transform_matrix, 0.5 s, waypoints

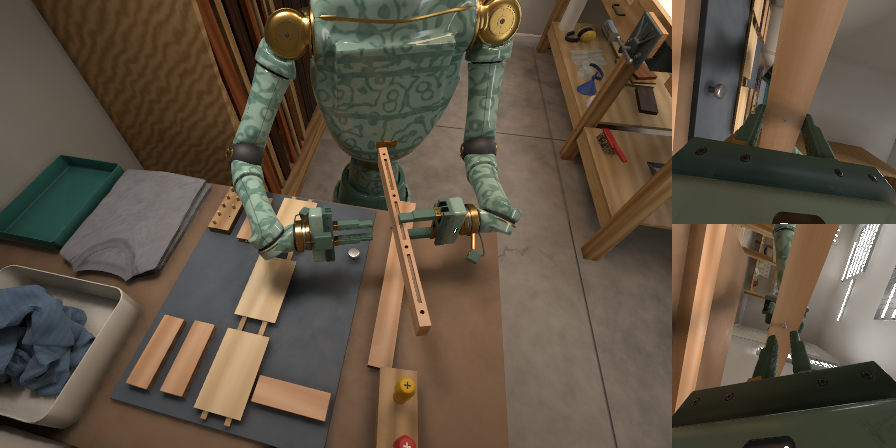R 488 -104 965, 0 100 0, -50 0 86, 18. L 487 -25 966, 0 -100 -2, -1 -2 100, 50. Base. Camera 913 -186 1569, -60 2 -80, 8 100 -3
right matrix: -0.864 -0.503 0.000 0.488 0.001 -0.001 1.000 -0.104 -0.503 0.864 0.001 0.965; gripper: 0.018
left matrix: 1.000 -0.005 0.002 0.487 0.002 -0.021 -1.000 -0.025 0.005 1.000 -0.021 0.966; gripper: 0.050
base: 0.000 0.000 0.000

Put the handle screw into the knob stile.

right matrix: -0.861 -0.509 0.004 0.425 -0.002 0.010 1.000 -0.120 -0.509 0.861 -0.010 0.982
left matrix: 0.919 0.050 -0.390 0.470 -0.365 -0.260 -0.894 0.010 -0.146 0.964 -0.221 0.925; gripper: 0.039
